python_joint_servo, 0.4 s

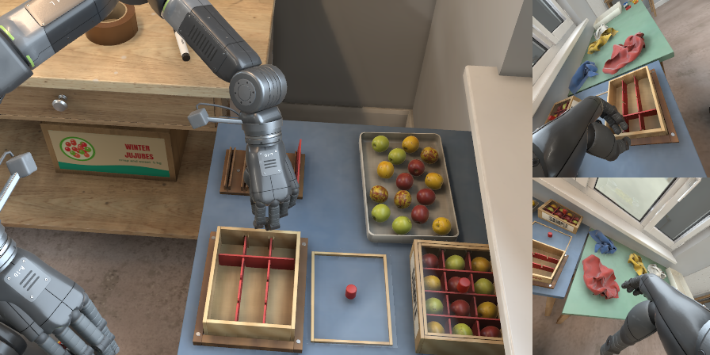R joints 126 32 -82 123 -97 100 -87, 429 -75 267, 0 0 -100, 100 -9 0, 96, tips 15 -12 123, 21 106 124, 4 106 125, -13 107 122, -28 104 102. L joints -48 118 45 95 128 -45 -38, 523 304 82, -8 0 -100, -61 79 5, 11, tips 14 -33 124, 21 -59 124, 4 -58 122, -10 -40 66, -21 -39 60. Torso joints 166. Camera 801 -382 1034, -24 61 -76, 93 36 0
right.servo_j([2.202, 0.565, -1.425, 2.139, -1.697, 1.747, -1.516])
right.gripper.move(0.096)
right.move_thumb(0.015, -0.012, 0.123)
right.move_index(0.021, 0.106, 0.124)
right.move_middle(0.004, 0.106, 0.125)
right.move_ring(-0.013, 0.107, 0.122)
right.move_little(-0.028, 0.104, 0.102)
left.servo_j([-0.844, 2.067, 0.794, 1.664, 2.228, -0.781, -0.663])
left.gripper.move(0.011)
left.move_thumb(0.014, -0.033, 0.124)
left.move_index(0.021, -0.059, 0.124)
left.move_middle(0.004, -0.058, 0.122)
left.move_ring(-0.010, -0.040, 0.066)
left.move_little(-0.021, -0.039, 0.060)
torso.move(0.166)

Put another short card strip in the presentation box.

left.servo_j([-0.644, 1.938, 0.608, 1.795, 1.968, -0.679, -0.270])
left.move_thumb(0.015, -0.033, 0.124)
left.move_index(0.021, -0.058, 0.124)
left.move_middle(0.004, -0.059, 0.122)
left.move_ring(-0.010, -0.041, 0.066)
left.move_little(-0.021, -0.040, 0.060)
